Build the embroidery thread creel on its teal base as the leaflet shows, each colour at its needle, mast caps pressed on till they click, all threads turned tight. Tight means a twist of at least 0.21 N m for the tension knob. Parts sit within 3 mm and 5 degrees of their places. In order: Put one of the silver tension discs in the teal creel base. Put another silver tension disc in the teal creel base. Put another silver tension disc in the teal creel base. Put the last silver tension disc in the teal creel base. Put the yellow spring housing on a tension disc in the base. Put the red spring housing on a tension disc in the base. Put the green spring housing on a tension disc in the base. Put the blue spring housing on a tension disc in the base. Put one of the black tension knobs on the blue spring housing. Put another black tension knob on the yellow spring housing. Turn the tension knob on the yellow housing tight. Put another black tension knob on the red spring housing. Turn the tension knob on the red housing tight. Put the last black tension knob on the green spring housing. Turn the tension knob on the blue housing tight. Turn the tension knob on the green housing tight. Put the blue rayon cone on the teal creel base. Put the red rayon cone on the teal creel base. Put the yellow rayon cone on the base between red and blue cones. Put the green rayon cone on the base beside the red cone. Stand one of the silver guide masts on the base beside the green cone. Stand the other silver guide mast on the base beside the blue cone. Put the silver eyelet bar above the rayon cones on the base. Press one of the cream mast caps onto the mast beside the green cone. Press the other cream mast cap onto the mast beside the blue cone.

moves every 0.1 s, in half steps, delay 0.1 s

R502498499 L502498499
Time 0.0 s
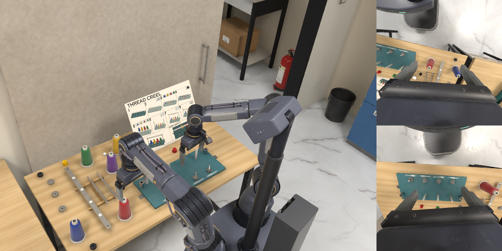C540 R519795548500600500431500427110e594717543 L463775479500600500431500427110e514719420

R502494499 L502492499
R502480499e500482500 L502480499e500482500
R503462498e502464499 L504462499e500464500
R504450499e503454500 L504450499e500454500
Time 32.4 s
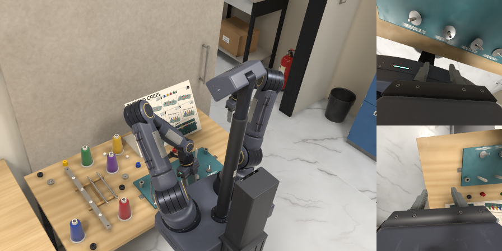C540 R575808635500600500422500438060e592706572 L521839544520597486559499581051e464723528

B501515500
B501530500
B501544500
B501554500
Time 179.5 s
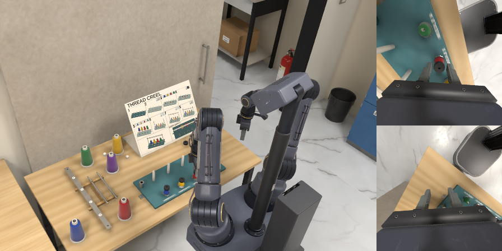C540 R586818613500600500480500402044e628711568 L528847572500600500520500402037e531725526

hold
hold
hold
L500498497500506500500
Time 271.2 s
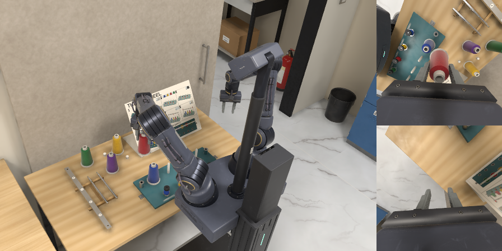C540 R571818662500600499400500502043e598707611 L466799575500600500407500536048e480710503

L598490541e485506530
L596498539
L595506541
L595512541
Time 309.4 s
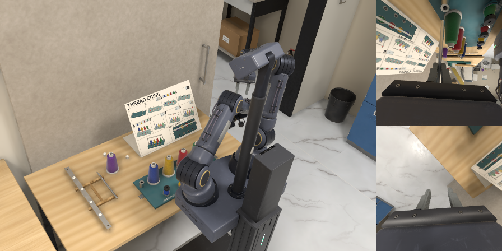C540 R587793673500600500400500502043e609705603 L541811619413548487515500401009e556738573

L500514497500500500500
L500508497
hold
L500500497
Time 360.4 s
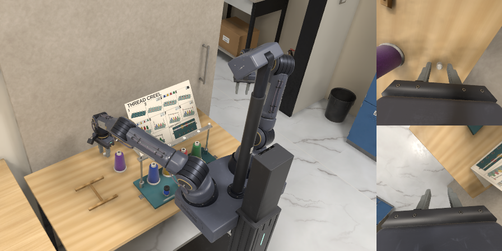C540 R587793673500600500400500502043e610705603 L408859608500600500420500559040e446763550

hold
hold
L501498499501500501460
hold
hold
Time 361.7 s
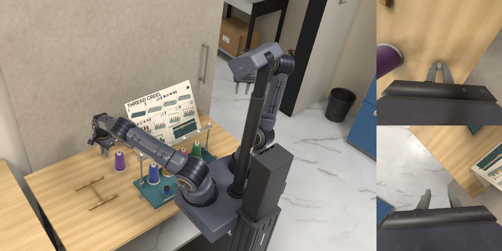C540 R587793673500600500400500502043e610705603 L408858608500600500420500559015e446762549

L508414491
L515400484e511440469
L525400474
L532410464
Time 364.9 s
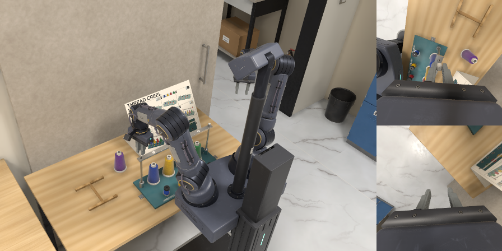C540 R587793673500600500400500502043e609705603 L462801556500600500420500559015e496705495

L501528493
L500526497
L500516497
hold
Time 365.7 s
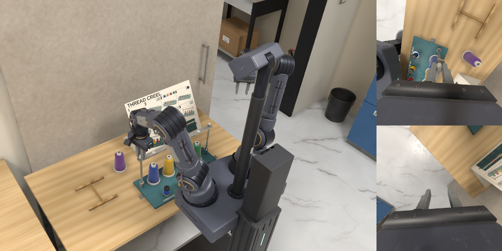C540 R587793673500600500400500502043e609705603 L462807555500600500420500560015e494706497

L501518499
L503522497
L501520496499500499500
hold
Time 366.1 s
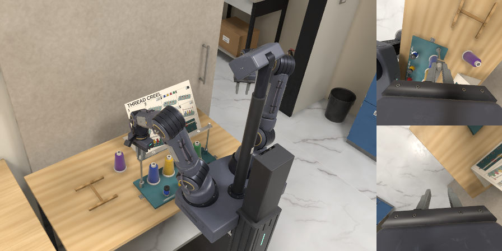C540 R587793673500600500400500502043e609705604 L462808555499600501420499559015e493706497

hold
hold
L500512494
L501504496
L501496496
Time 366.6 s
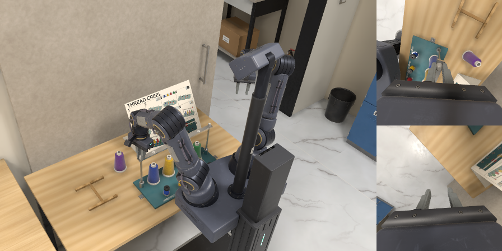C540 R587793673500600500400500502043e609705604 L462808555500600500420499559015e492706497

L501488496
hold
L501492499
hold
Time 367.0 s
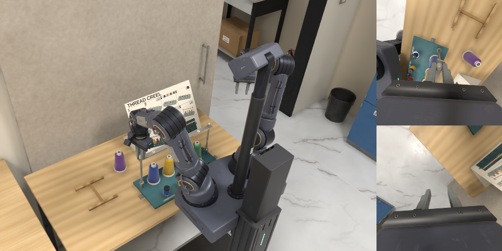C540 R587793673500600500400500502043e609706603 L462807555500600500420500559015e494706497

hold
hold
L500504497
L500508497500500500517
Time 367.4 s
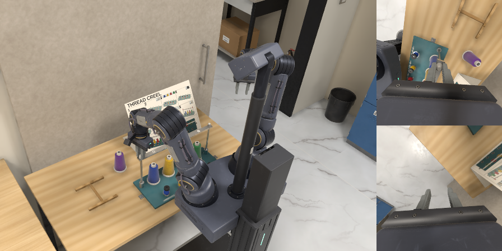C540 R587793673500600500400500502043e609705603 L462807555500600500420500559015e493706497

L501506499
hold
hold
hold
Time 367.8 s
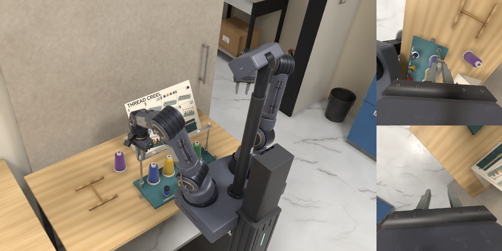C540 R587793673500600500400500502043e609705603 L462808555500600500420500559022e493706497

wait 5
L500500497
hold
hold
hold
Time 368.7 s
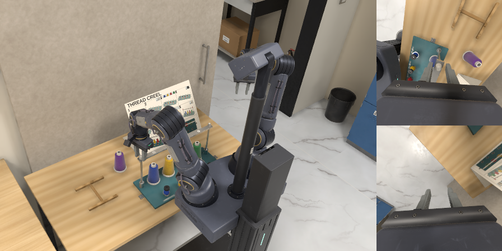C540 R587793673500600500400500502043e609705603 L461808555500600500420500559032e492706497

L500476497500498500500
L494456494500494500500
L467454487500484500500
L438470480500472500500
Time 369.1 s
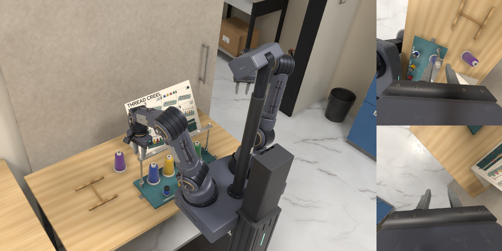C540 R587793673500600500400500502043e609705603 L460802554500600500418500557032e495705496

L418492475500466500500
L412510472500464500500
L412524472500464500500
L419536474500464500500
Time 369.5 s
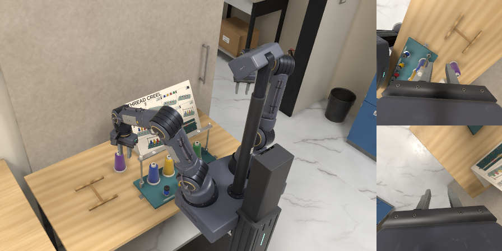C540 R587793673500600500400500502043e609705603 L442801549501600500406500534032e491706498

L429552478500464500500
L442562482501466501500
L463558489500472503500e453522510
L482550493500478503500
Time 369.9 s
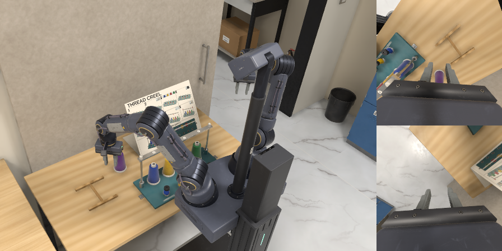C540 R587793673500600500400500502043e609705603 L428813545501600501400501509032e479711502

L496528496
L501508499500498500500
hold
hold
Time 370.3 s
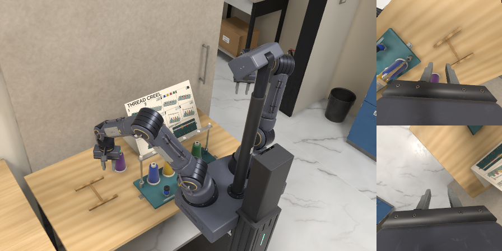C540 R587793673500600500400500502043e609705603 L427818545501600500400501502032e474713503

L501498499
hold
hold
hold
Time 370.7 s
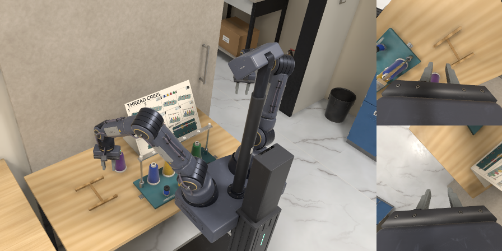C540 R587793673500600500400500502043e609705603 L427818545501600500400501503032e474713503

hold
hold
hold
hold
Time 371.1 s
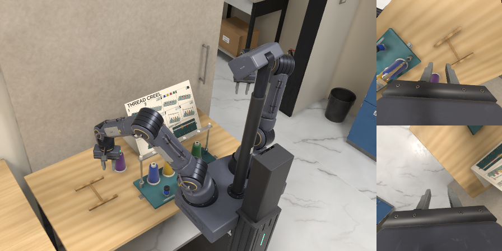C540 R587793673500600500400500502043e609705603 L427818545501600500400501503032e474713503

done
